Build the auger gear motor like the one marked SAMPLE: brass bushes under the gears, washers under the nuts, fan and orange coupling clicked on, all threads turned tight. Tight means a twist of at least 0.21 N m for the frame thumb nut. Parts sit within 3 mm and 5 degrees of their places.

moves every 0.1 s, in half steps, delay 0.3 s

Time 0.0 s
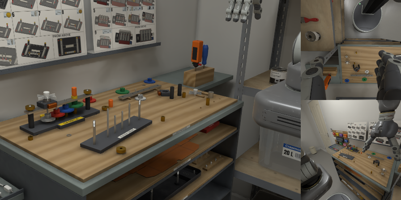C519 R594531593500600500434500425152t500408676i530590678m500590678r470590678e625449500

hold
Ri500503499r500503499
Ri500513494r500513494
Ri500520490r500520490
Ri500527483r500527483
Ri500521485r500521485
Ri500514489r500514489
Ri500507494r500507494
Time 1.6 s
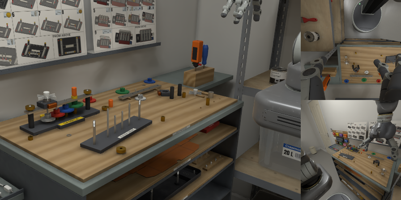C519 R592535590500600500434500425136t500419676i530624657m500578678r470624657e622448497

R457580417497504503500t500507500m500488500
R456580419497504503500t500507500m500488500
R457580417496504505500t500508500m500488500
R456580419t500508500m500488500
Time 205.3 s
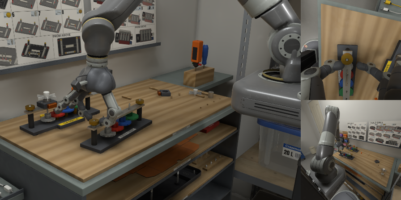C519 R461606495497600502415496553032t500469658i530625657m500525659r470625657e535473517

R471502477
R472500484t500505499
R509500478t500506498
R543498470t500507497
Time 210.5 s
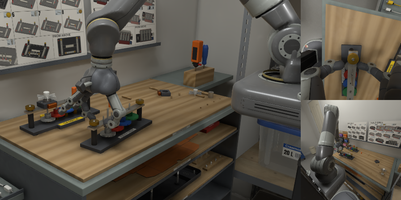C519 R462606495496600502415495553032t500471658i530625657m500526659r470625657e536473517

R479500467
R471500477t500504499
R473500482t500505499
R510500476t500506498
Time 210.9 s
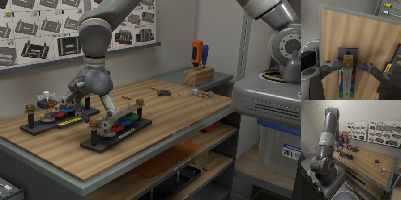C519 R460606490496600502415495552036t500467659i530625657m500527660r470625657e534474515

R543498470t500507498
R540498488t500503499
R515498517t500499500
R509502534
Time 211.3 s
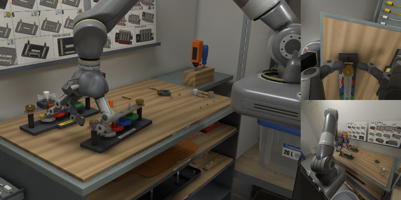C519 R460606485496600503415495553033t500471658i530625657m500527660r470625657e533475513

R518502534m500497499
R529500525m500496498
R525500519m500495498
R489500526m500494498
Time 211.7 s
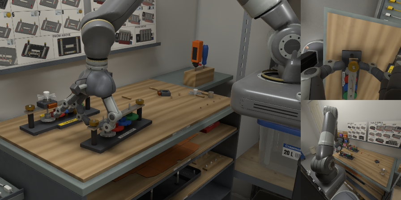C519 R464606488496600503415495552036t500471658i530625657m500530661r470625657e536472513

R454500533
R460500512m500499500
R485500483m500501500
R488500467t500502500
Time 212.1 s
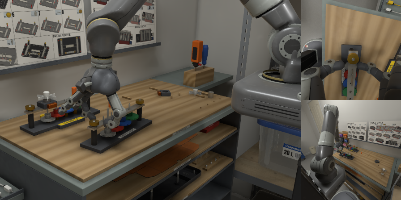C519 R464606494495600503415495553032t500471657i530625657m500526659r470625657e538471516

R479500467t500503500m500502501e484512491
R471500477t500504499
R475500483t500505499
R508500475t500507498
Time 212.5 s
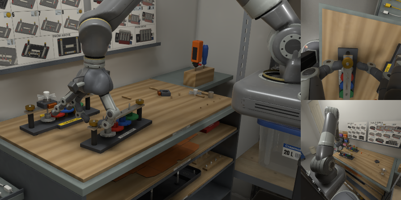C519 R460606490496600502415495552035t500467659i530625657m500526659r470625657e535474515

R541498470t500508498
R540498488t500503499
R517498516t500499500
R510502532m500498499
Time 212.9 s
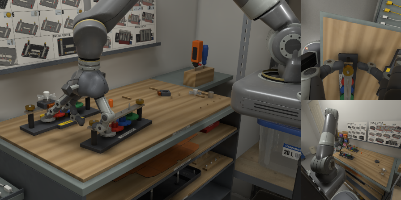C519 R459606485496600503415495553033t500471658i530625657m500527660r470625657e533475513

R518502534m500496498
R529500525
R523498518m500495498
R489500526m500494498
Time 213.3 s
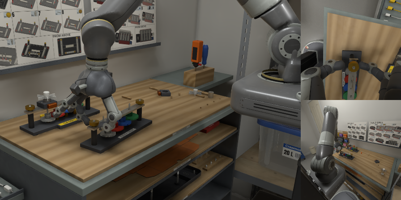C519 R464606489496600503415495552036t500471658i530625657m500530661r470625657e536472514

R454500533m500495498
R460502512m500499500
R485500483m500501501
R487498469m500502501
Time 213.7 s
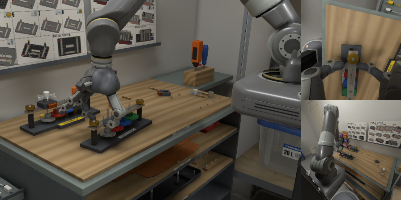C519 R464606494495600503415495553031t500471658i530625657m500526659r470625657e538471516

R477500467
R470500474t500504499
R469500485
R502500501t500507498
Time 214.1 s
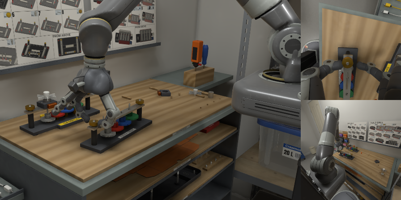C519 R460606490496600502415496552036t500467659i530625657m500526660r470625657e534474515

R531500513t500508497
R531498513
R514498508t500505498
hold
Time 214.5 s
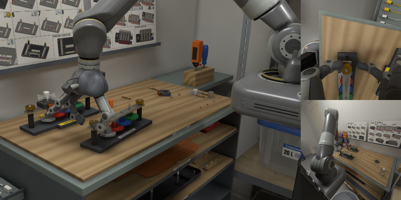C519 R460606488496600502415495553033t500470658i530625657m500527660r470625657e534474514

Rt500502500
R500500500500494500500t500499500m500501500
R499500502500462500500
R498500499501426498500t500498500m500501500e498510536
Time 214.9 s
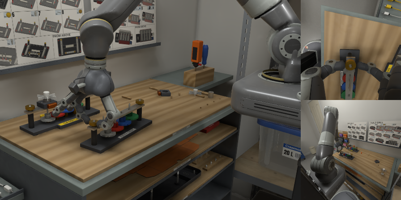C519 R462606489496600503415495553030t500474657i530625657m500527660r470625657e535473514

R500500500501410498500t500498501
R500500500500416500500t500498501
R501498498498450499500t500498501
R501500498498484499500
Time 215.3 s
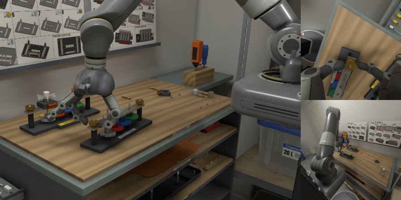C519 R462606489496600501400495508032t500472657i530625657m500528660r470625657e535474520

hold
R500500500
Rt500505500m500496500
Rm500495500
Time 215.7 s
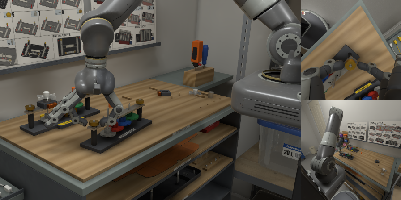C519 R462606489495600499401495485034t500470658i530625657m500528660r470625657e535475523

Rt500505500m500495500
Rt500499500m500495500
Rm500499500
Rt500506496i500497503m500488494r500497503
Rt500515492i500493506m500478487r500493506
Rt500517491i500493506m500475485r500493506
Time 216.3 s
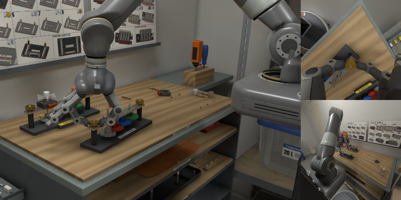C519 R462606489495600499401495486027t500473658i530625657m500523660r470625657e535475523

Rt500514493i500492506m500479488r500492506
Rt500515493i500492506m500477487r500492506
Rt500517491i500492506m500474484r500492506
Rt500518490i500492505m500473483r500492505
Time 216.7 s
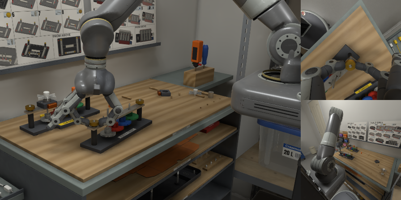C519 R462606489496600499401495485022t500475657i530617663m500520659r470617663e535475523

Rt500520490i500492505m500470482r500492505
Ri500493504r500492505
Ri500493504r500492505
hold
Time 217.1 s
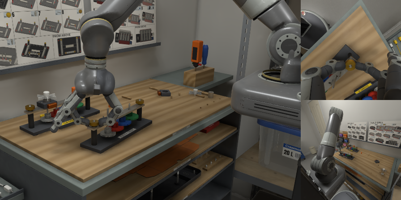C519 R462606489496600499401495485022t500475657i530607670m500520659r470607670e535475523

Ri500495502r500496502
hold
Ri500496501
R500498500500504500500i500496502r500498500
R500496500502524501500
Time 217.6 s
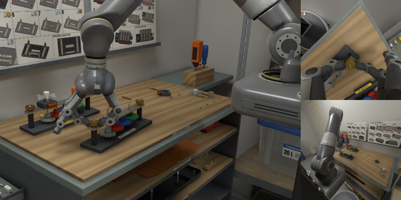C519 R462606489495600499401495485021t500475657i530598675m500520659r470599675e535475523

R497496501502546501500r500497501
R497496501500556500500t500518490m500472483r500497501
R497496501500552500500t500519490
R497496501500532500500t500520489m500470481r500499501
hold
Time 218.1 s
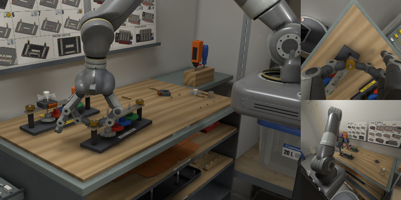C519 R462606489495600501400495503021t500475657i530595676m500520659r470596675e535475520

hold
R497496501499526502500
R497496501499550502500
R497496501500558500500
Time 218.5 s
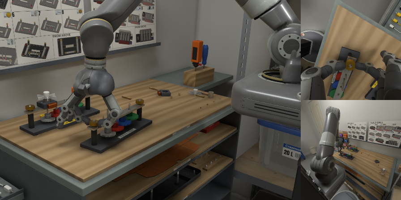C519 R462606489496600502404495527021t500475657i530594677m500520659r470595677e535474517

R497496501500554500500
R497496501500534500500
hold
hold
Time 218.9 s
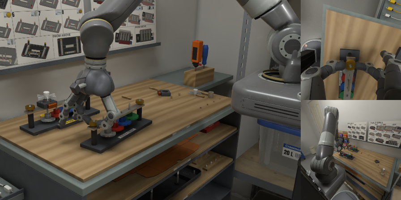C519 R462606489496600503416495554022t500475657i530594677m500520659r470594677e535473514

R497496503500526500500
R497498503500550500500
R497498503500558500500e497500486
R498498504501554498500
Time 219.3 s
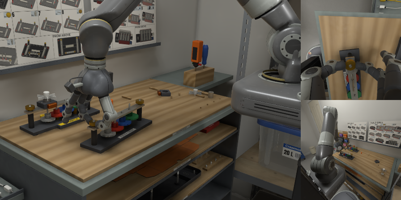C519 R462606489496600503426495567022t500475657i530594677m500520659r470594677e535473512

R499498502501536498500
R505498504
hold
hold
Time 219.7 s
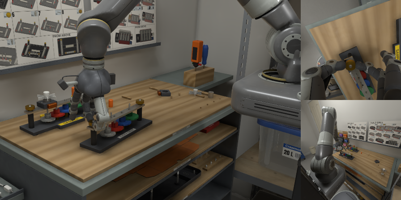C519 R461606489497600504453495588022t500475657i530594677m500520660r470594677e535473509

Rt500516492m500474484
Rt500507497m500488494
Rt500499500m500499500
Rt500498500m500501500
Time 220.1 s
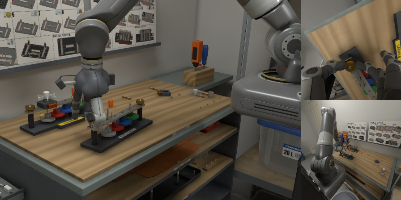C519 R461606489498600505459495591021t500476657i530594677m500520660r470594677e534473508

Rt500497500m500502500
Rt500497499m500503499
Rt500495500i500513493m500506499r500513493
Rt500495501i500517491r500517491
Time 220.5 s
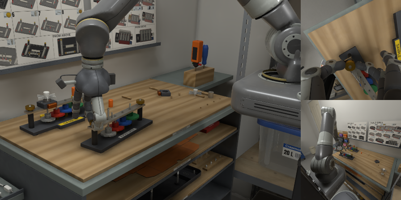C519 R461606490498600505459495591025t500473658i530594677m500522661r470594677e535473508

Rt500497500i500517490r500521487
Rt500500501i500516489r500516489
R500500500500498500500t500501500i500513490r500512490
R501500498500472500500i500510492r500508493
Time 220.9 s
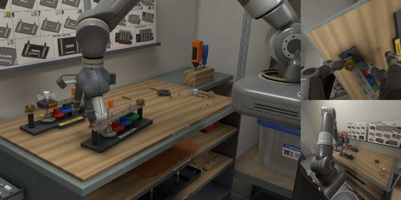C519 R461606490498600505459495591035t500469658i530608670m500528660r470608670e535473509

R502500496499436502500
R503500497499420502500i500503497
R502500501500418500500r500502499
R500500500501416498500
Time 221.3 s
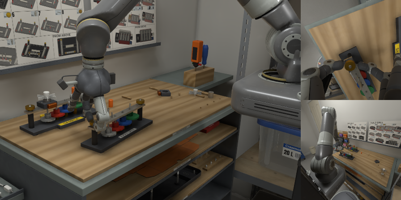C519 R461606489497600504438495579036t500469658i530623658m500528660r470623658e535472511

R498500499500416500500e497510538
R501500498498418499500
R502500501498420499500
R500500500500446500500
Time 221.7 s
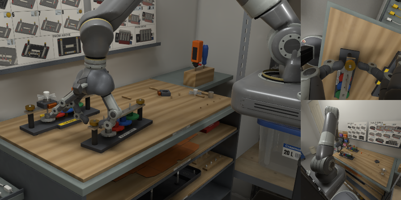C519 R461606489495600502403495525036t500469658i530624657m500528660r470625657e535474518

R500500500500480500500
hold
hold
Rt500505500m500495500
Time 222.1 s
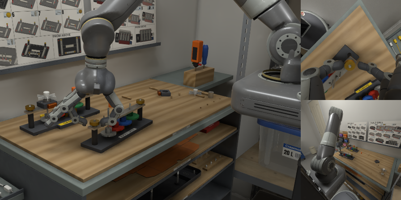C519 R462606489495600499401495485036t500469658i530624657m500528660r470625657e535475523

hold
hold
Rt500498500m500495500
R499500502
Rt500498500m500496501
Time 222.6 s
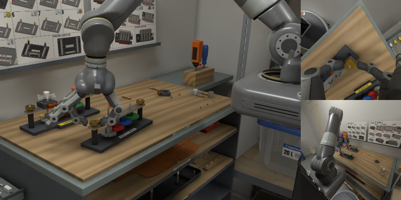C519 R462606489495600499401495485030t500472658i530624657m500525660r470625657e535475523

Rm500495500
Rt500505499i500499501m500495498r500499501
Rt500514494i500495504m500482489r500496503
Rt500521489i500493506m500471480r500493506
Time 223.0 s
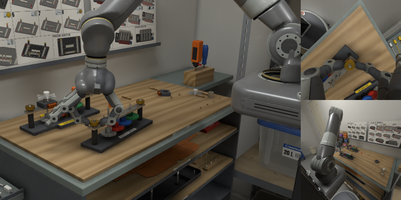C519 R461606489495600499401495485026t500470658i530624657m500520660r470625657e535475523

Rt500522488i500492506m500468477r500493506
Rt500522488i500492506m500467477r500492506
Ri500492506r500492506
Ri500492505r500492506
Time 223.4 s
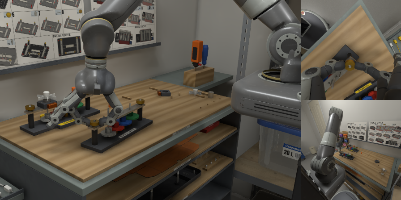C519 R462606489495600499401495485021t500474657i530618662m500518659r470619662e535475523

R500496500i500492505r500492505
R500494500i500492505r500492505
Ri500492505
Rt500522488i500492504r500494503
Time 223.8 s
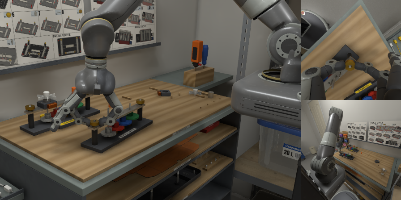C519 R462606489495600499401495485020t500475657i530608669m500518659r470609669e535475523

Ri500491504
Rr500495502
R500496500500514500500i500496502r500495502
R500494500500536500500r500495502
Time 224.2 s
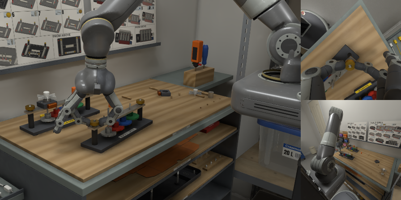C519 R462606489495600499401495485020t500475657i530600674m500518659r470602673e535475523

R500494500500552500500
R500496500500556500500
R500496500500544500500
R499494502502524501500
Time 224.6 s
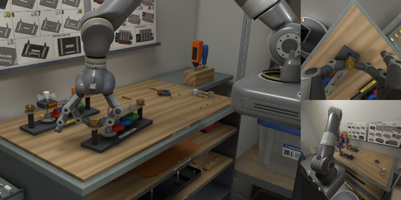C519 R462606489495600500400495503021t500475657i530595676m500519659r470596675e535475521

hold
R500496500
hold
R500496500500516500500
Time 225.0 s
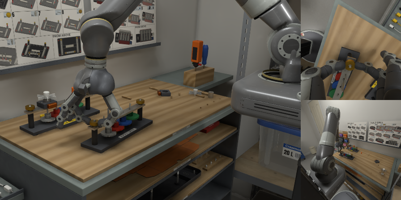C519 R462606490495600502404495527021t500475657i530594676m500519659r470595676e535473517

R499496502500540500500
R499496502500554500500
R500496500500560500500e502496486
R502496505500548500500
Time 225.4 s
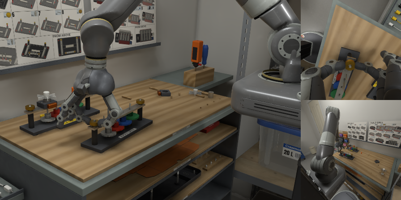C519 R462606490496600502408495539021t500475657i530594676m500519659r470595676e535473516

R508498512500524500500
hold
R509498510
hold
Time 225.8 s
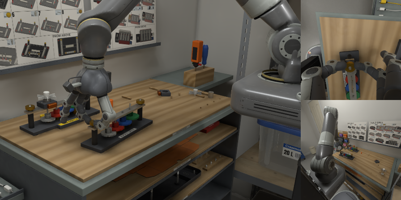C519 R461606488496600503424495565018t500477657i530594676m500518659r470595676e535473513

Rt500510495m500481490
Rt500499500m500499500
Rt500498500m500501500
Rt500498499m500502499
Rt500498499m500502499
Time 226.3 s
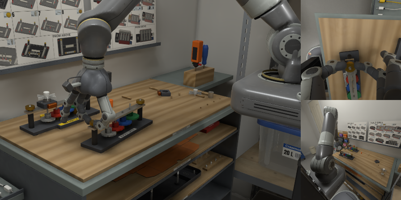C519 R461605488496600503425495565019t500476657i530594676m500518660r470595676e535473513

Rt500494500i500509496m500508499r500508496
Rt500492500i500519490m500510499r500516491
Rt500492501i500520488m500507500r500517490
Rt500498501i500516489r500516490
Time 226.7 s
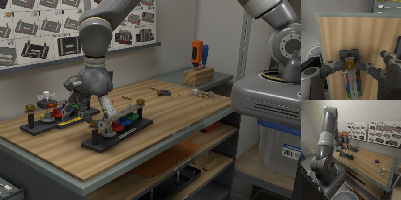C519 R461605490496600503425495566027t500472657i530595676m500522660r470596676e535472513

Rt500502501i500513490r500512491
Ri500509493m500499500r500510492
Rr500507494
R500492500t500501500i500503498
